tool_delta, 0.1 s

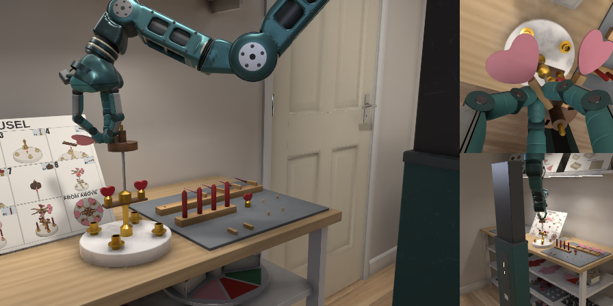R -253 118 806, 5 100 5, 86 -7 51, 5, tips 0 -9 150, 14 8 153, -6 4 151. Base. Camera 1162, 0 18 98, 100 0 0

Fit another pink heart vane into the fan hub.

R506502501499499522495t500504498i488493494m509495495 B500500500
